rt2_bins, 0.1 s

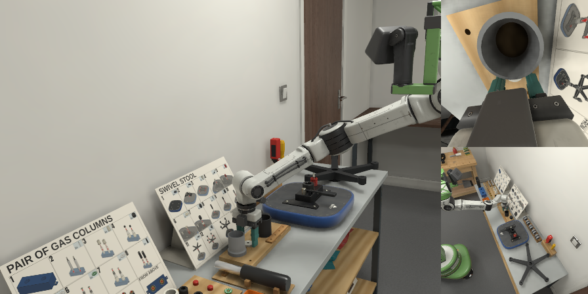R 930 160 30, 0 0 -100, 100 -2 0, 45. Base. Camera 291 1295 729, 52 -81 -25, -85 -53 -6

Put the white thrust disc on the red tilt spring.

0 128 128 128 128 128 128 231 128 128 128
